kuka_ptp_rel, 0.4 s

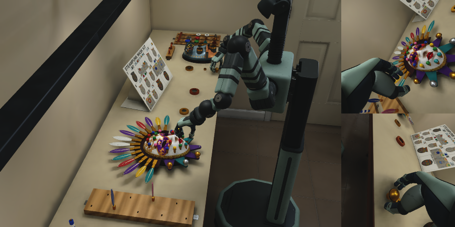R joints 118 65 -5 62 -23 -54 -96, 422 -543 23, 0 0 -100, 60 80 0, 43, tips 12 12 104, 20 67 105, 5 68 105, -8 34 56. L joints 158 10 -70 123 -57 -17 -49, 353 437 241, 0 1 -100, -98 18 0, 27, tips 13 -20 104, 18 -58 105, 3 -59 105, -10 -59 102. Torso joints 773. Base. Camera 21 1615 1249, 26 -76 -59, -95 -31 -1

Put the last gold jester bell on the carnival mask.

R: PTP_REL {A1 0.62, A2 -0.19, A3 -0.58, A4 0.61, A5 0.04, A6 0.36, A7 0.03}
R: GRIP(43.6)
L: GRIP(26.3)
